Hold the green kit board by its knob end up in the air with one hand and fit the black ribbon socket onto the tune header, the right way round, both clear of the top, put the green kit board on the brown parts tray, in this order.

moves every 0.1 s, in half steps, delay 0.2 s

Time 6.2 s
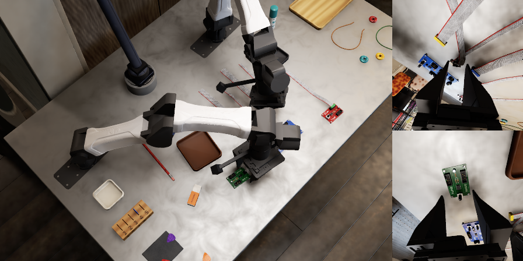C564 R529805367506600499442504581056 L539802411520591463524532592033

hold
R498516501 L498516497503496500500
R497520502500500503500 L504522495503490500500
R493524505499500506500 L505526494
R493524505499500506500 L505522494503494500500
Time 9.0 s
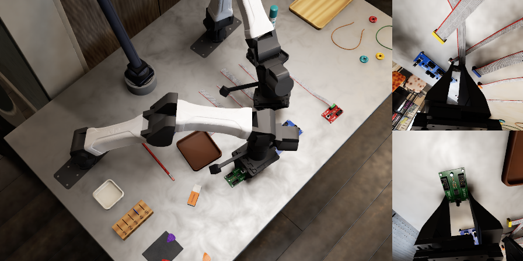C564 R526806369501600500442501581039 L543803411521591466519531593016

R501440502499500491500 L549488504
L541494506
L531498505
hold
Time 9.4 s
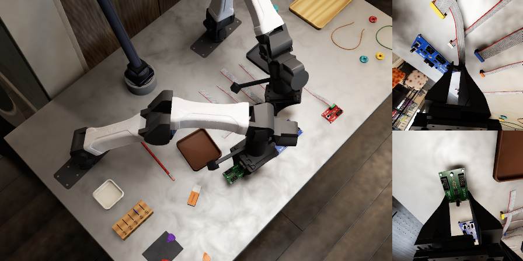C564 R525799369502600499442502581039 L551800412522591464519532593016

L510500500503502500500
hold
hold
R499476506498494494500 L511494509
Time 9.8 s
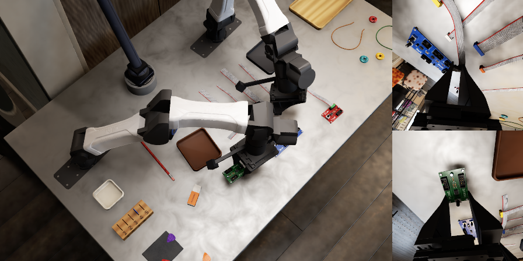C564 R525799369503600499442502581039 L554800412522591465520531593016

R495474511496486491500 L519488521
R487474516495476489500 L530478533500500500500
R481478518492470489500 L537466540
R481480518491466487500 L541456545
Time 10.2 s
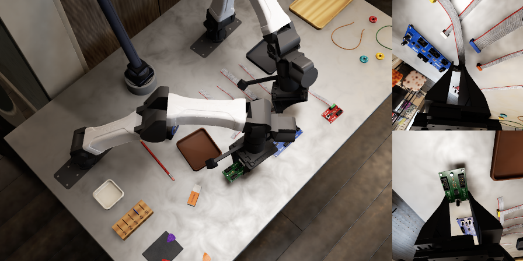C564 R525797370505600499438504578039 L556800415521592467519530594016

R479482519489464488500 L544450545493500497500
R481482518489462488500 L539444541490498500500
R480480521489462488500 L531438537486494500500
R482480520488464486500 L516424523478490503500
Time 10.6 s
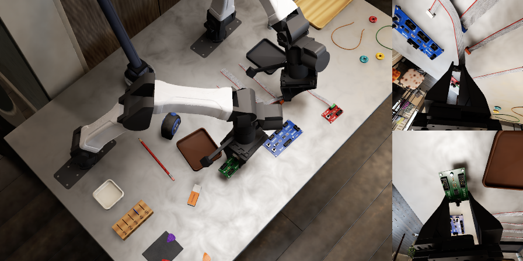C564 R521795373511599496425511565039 L563795423521592466519530593016

R480480521488464486500 L504412509470488506500
R480480521488464486500 L494406495465486510500
R480480521488464486500 L485410486463484514500
R482480520488464486500 L477420477466486521500
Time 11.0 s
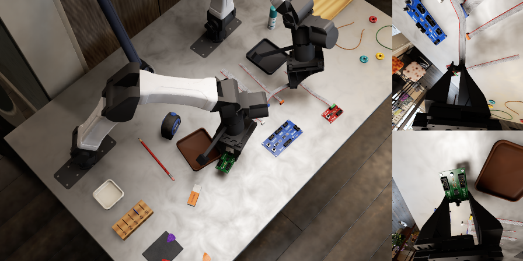C564 R518793377518598493414520547039 L565784427521588456513542590016

R482482520486464488500 L472432471471488528500
R482482520486464488500 L468442464472492534500
R480482521486466488500 L464448462475494537500
R480482521486466488500 L463456460477496540500
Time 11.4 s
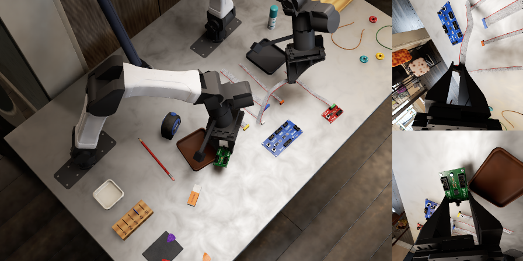C564 R514791380526596491407527526039 L561773423513581443499558582016

R480482521486466488500 L463464458481498543500
R480482521486466488500 L462476456487500544500
R480480521486466488500 L460484453492502545500
R480482521486466488500 L457492449498504546500
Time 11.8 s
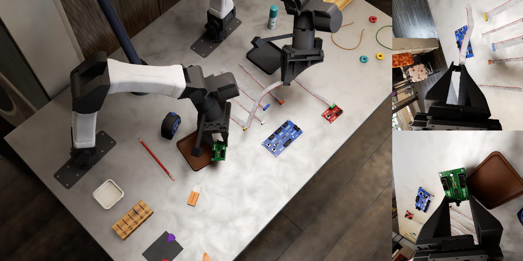C564 R511789384533594490406534506039 L555766416497574433483566573016

R482482523486466488500 L457498449500504546500
R482482520486468488500 L458502451503506547500
R482482520486468488500 L460506453504506548500
R484484519486470488500 L461506451504508548500
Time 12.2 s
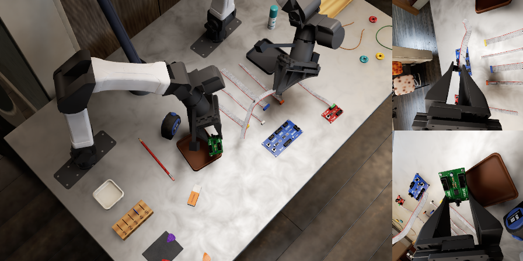C564 R507787388540591491409539485039 L548765409477570432468560573016

R485486518486472488500 L460508450504508548500
R489488515489478491500 L460508450504508548500
R492490510491486491500 L461508451506506547500
R496492505495492493500 L464508455505506543500
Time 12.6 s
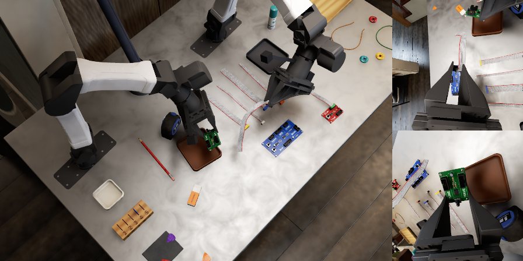C564 R505785391547588492415542467039 L541767401456563436456547576016

L469506459505506538500
L474504467503504532500
L483502475502502523500
L489500484500502514500
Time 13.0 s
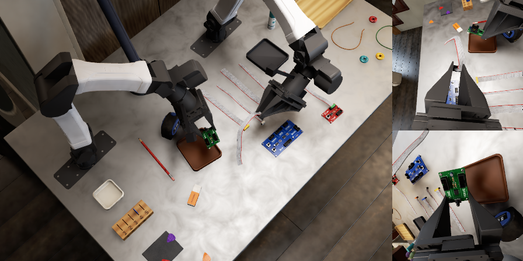C564 R504785392548587492417542462039 L535769394441553439449534579016

hold
hold
hold
L476494487500508503500
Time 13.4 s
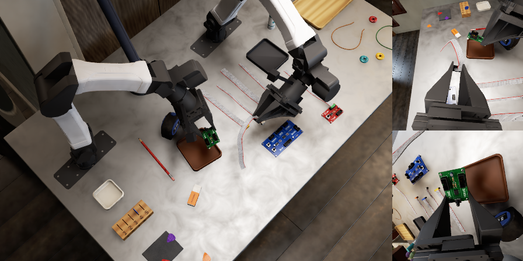C564 R504785392548587492417542462039 L534769392437549440447529580016

L453490479502516503500
L426486474502524503500
L410486473504528502500
L403494473504528502500
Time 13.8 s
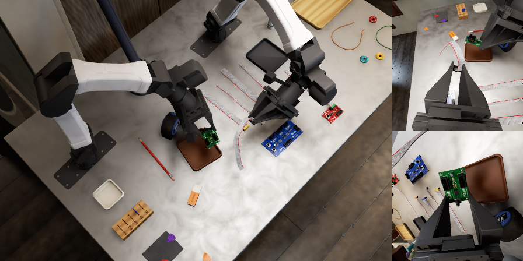C564 R504785392548587492417542462039 L529768390433549444451528583016

L405502476504526499500
L420512483504518499500
R501492502 L436518489
L455520492502504499500
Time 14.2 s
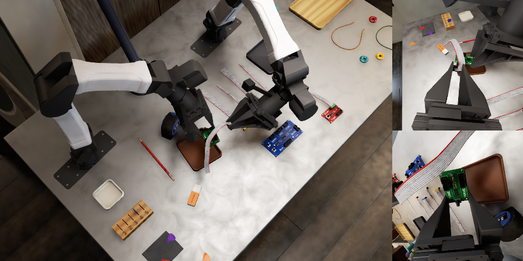C564 R504785392548587492417542462039 L513767386425549456465527590016

L467520498
hold
hold
hold
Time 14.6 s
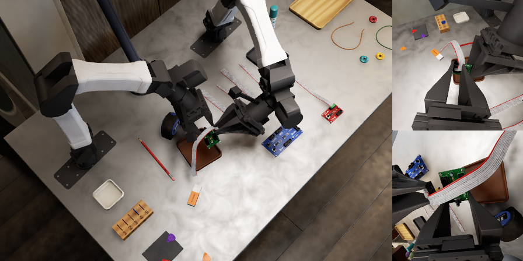C564 R504785392548587492418542462039 L506771385424550459467525591016

hold
hold
hold
L494496502499502498500
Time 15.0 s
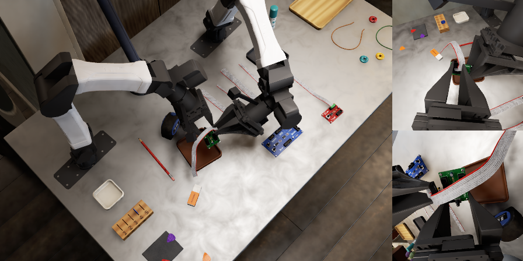C564 R504785392548587492418542462039 L506771385423549459467525591016

L490502500497506507500
L487508499496508515500
L485514496497510519500
L487518495499510520500
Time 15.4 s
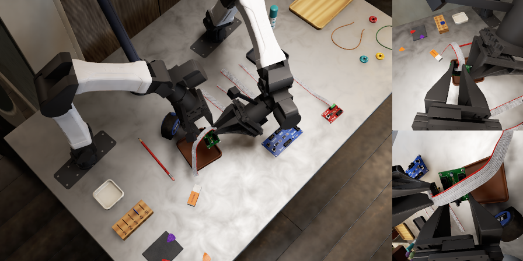C564 R504785392548587492418542462039 L505771385422548459468525591016

hold
L495504496499504508500
hold
hold
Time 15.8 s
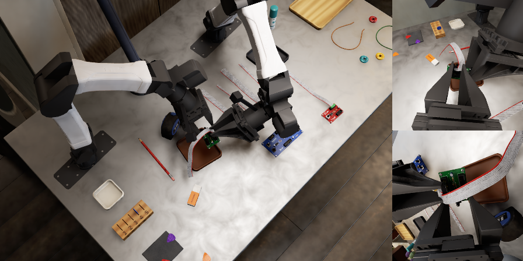C564 R504785392548587492418542462039 L503773385417541463470523593016

hold
hold
hold
hold
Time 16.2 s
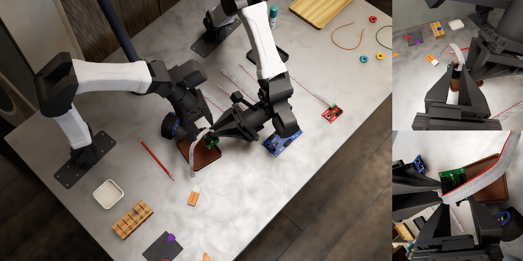C564 R504785392548587492418542462039 L503773385416540463470523593016

hold
hold
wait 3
L500506497501502494500
L502512496502502489500
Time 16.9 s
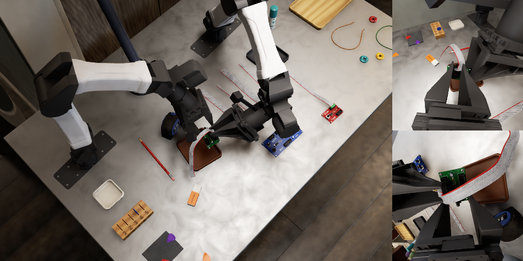C564 R504785392548587492418542462039 L503773385416540463470523593016

L502514496
L502510496503502493500
hold
hold
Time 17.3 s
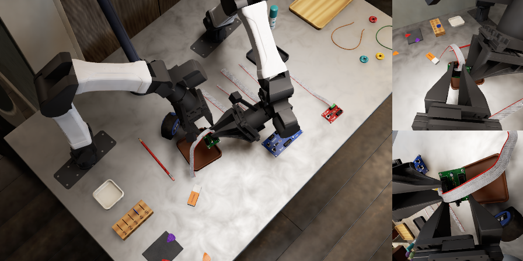C564 R504785392548587492418542462039 L504774385418544463471524593016

L499506498
hold
hold
hold
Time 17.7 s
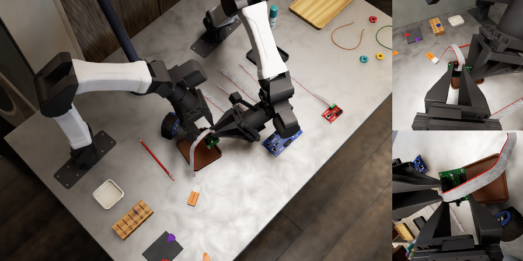C564 R504785392548587492418542462039 L504774384418544464472523593016

L502510499502500496500
L503514498504500495500
L500514497504500495500
L500512497
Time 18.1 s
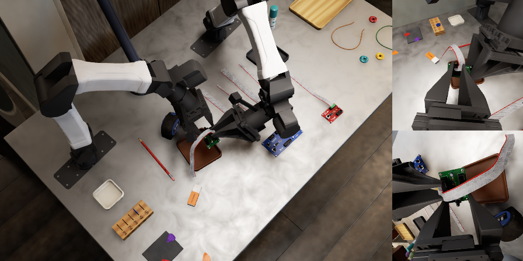C564 R504785392548587492418542462039 L504774384419545464471523593016

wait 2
R507482495497500492500 L514540500504498495500
R511470492496504488500 L530568501507494493500
R515456490494504485500 L537592504512492486500
R520442486492506479500 L543612506518492477500
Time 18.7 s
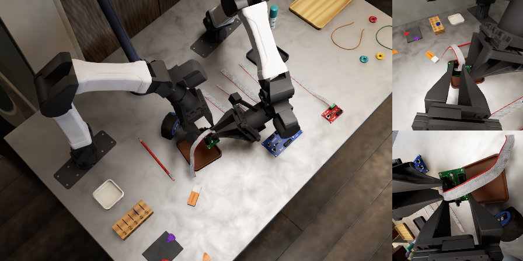C564 R504785392548587492418542462039 L505775384419545463471523593016

R520440486 L545614505
L543610506522492475500
hold
hold
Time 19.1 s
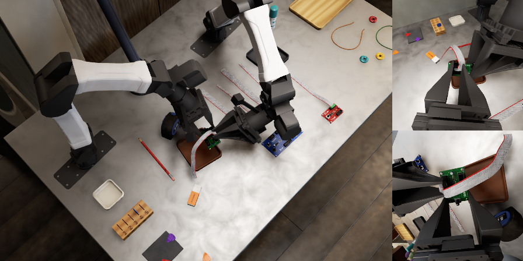C564 R504785392548587491417542462039 L506777384418543462470524592016

hold
R518452487495506482500 L528578505526488484500
R515464490495504486500 L517550500529486497500
R509478496497502492500 L509526499522488504500
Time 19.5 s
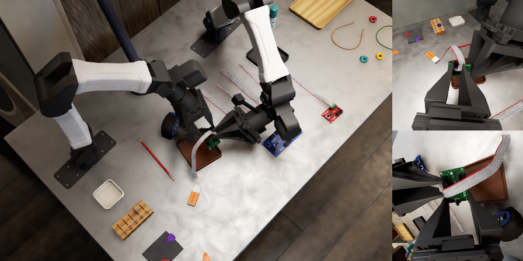C564 R503785391548587491417542462039 L506777384418543462470523592016

R506490501499500496500 L502506499511494505510
R506492501 L502504499504498502508
R506492501499500496500
L503506500
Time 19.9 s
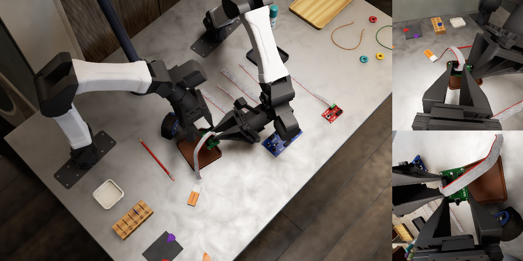C564 R503785392548588491417541462039 L505776384416540463465514593025

hold
hold
hold
hold
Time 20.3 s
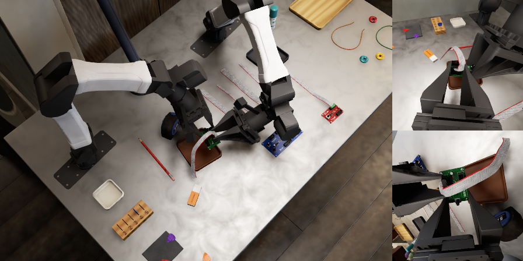C564 R503785392548587492417542462039 L505776384416540463465514593024

hold
hold
hold
hold
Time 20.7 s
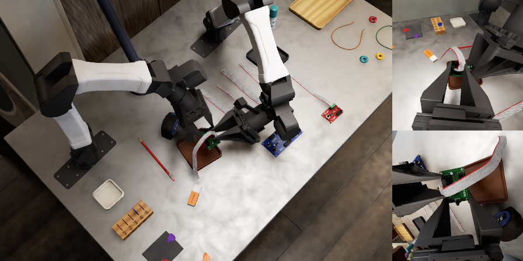C564 R503785392548587492417542462039 L505776384416540463465514593024

L515500504495498496500
L527494508487496495500
L530494508474492491500
L522494507465488488504
L512492504456488487500
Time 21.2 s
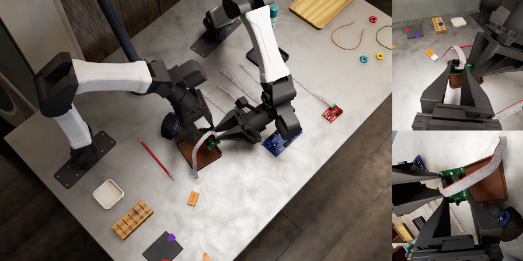C564 R503785392548587492417542462039 L507776384417540461465517592024

L508488501454488486506
L507488500454488486500
L507488503453490484503
L505488504437506466500
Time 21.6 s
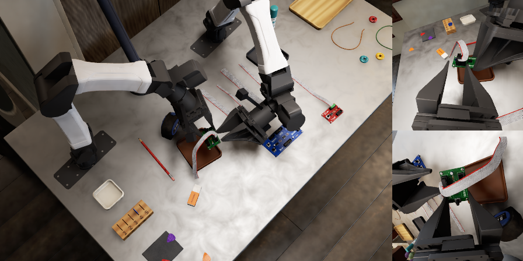C564 R503785392548587492417542462039 L510777384423537447461539583032

L502490506420524441500
L500490507406536422500
L502486503402540415500
L505482497399540415500
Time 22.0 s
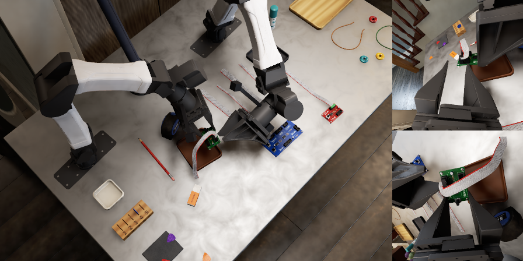C564 R503785392548587492417542462039 L511777384428530437473571565035

L505484497404538418500
L500486497432526440500
L496486498463514468500
hold
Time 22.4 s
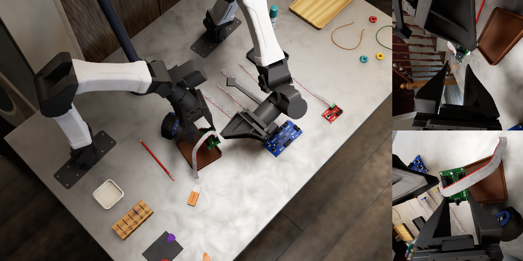C564 R503785392548587492417542462039 L511777385429529436526595515035

hold
L491496497496502498500
L483502497499504498500
L475510496500506500500
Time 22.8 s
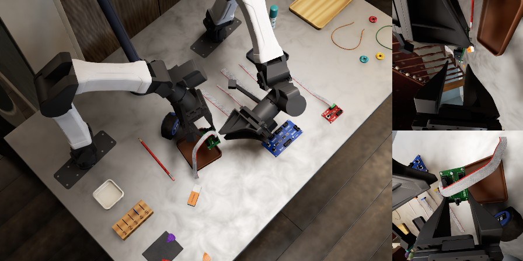C564 R503785392548587492417542462039 L511777385428529436538593499035

L472518498503506500500
L473522497504504502500
L477526499507502503500
L484524499
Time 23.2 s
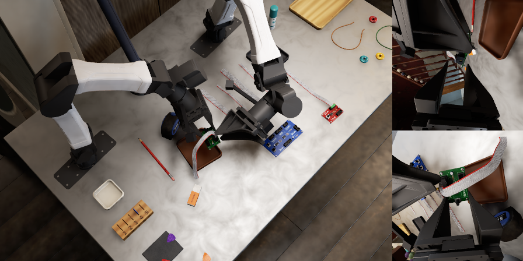C564 R503785392548587492417542462039 L508777384427528438538592497035

hold
hold
hold
L497512502502500499500
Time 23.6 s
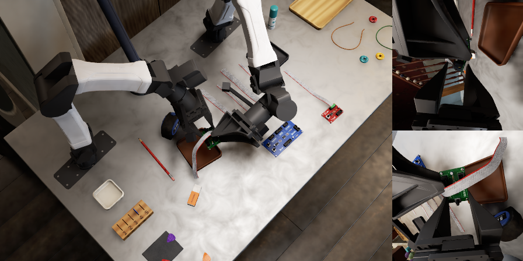C564 R503785392548587491417542462039 L505779384426529440537593498035

L497512502502500499475
hold
L498510501
L497508502500502500500
hold
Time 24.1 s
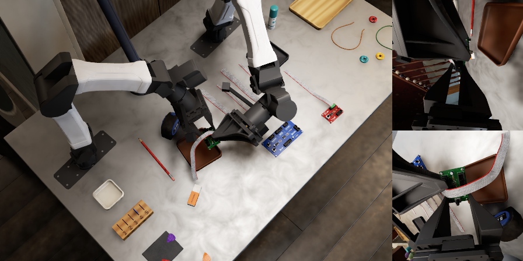C564 R503785391548587491417542462039 L505779384426529439538593499015

hold
L497508502500502500506
hold
hold
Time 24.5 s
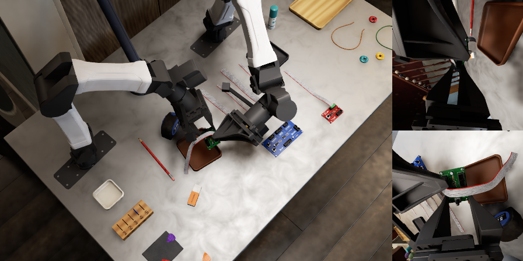C564 R503785391548587491417542462039 L505779384426529439538593499014

hold
hold
hold
hold
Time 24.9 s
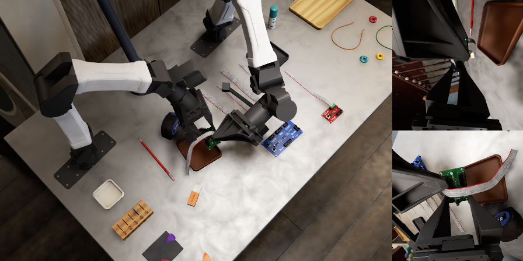C564 R503785391548587491417542462039 L505779384426529439538593499014

hold
hold
hold
hold
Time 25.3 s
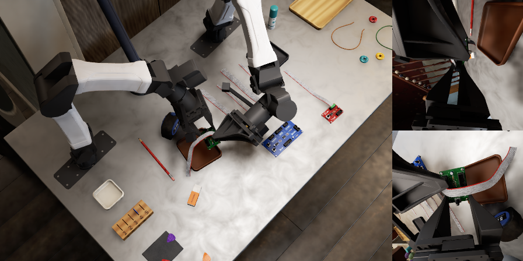C564 R503785391548587491417542462039 L505779384426529439538593499014

hold
hold
hold
hold
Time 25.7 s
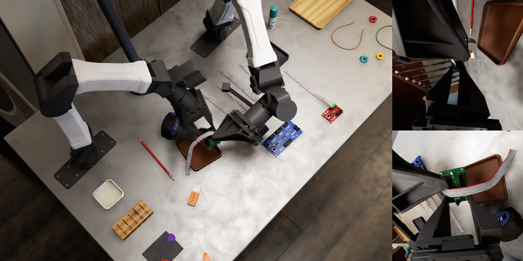C564 R503785391548587491417542462039 L505779384426529439538593499014

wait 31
L497508502500502500515
hold
hold
hold
